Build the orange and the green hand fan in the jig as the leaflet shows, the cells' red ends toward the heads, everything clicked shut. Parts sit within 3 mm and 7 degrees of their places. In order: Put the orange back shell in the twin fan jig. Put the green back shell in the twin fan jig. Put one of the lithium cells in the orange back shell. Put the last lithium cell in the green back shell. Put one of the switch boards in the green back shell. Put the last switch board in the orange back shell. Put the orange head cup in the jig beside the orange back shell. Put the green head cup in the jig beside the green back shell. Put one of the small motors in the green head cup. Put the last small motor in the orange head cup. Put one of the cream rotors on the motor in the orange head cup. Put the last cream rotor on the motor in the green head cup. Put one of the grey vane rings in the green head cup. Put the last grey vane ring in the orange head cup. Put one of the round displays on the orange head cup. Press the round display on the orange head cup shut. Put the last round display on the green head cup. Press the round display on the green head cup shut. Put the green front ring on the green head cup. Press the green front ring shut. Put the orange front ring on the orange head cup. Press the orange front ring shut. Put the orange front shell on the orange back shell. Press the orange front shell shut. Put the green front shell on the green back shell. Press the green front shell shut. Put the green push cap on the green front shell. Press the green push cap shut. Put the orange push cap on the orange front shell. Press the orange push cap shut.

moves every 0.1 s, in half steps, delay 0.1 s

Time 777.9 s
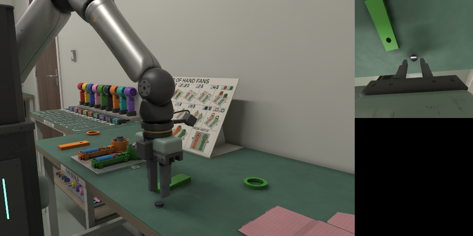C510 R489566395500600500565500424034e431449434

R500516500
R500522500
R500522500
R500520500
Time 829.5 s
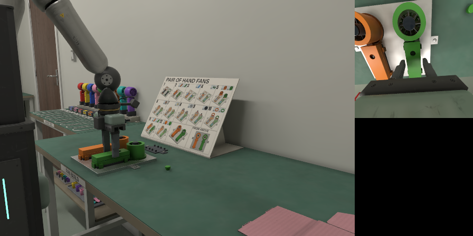C510 R447563460500600500565500424047e393433448

R500492500
hold
hold
R500500500500500500460
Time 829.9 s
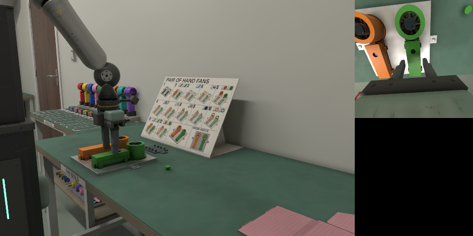C510 R447561460500600500565500424047e391432446

R500500500500500500460
R500500500500500500460
R500500500500500500486
hold
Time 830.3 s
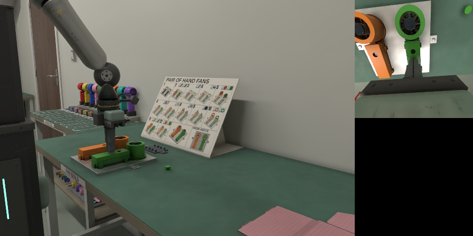C510 R447561460500600500565500424000e391432446

R500504500
R500510500
R500512500
R500512500
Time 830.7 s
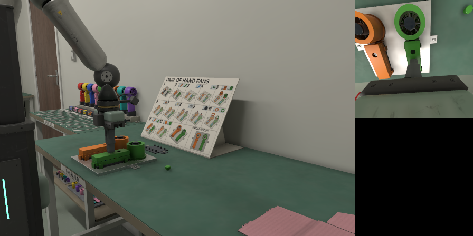C510 R447562460500600500565500424000e392433447

R500516500
R500520500
R500524500
R500528500
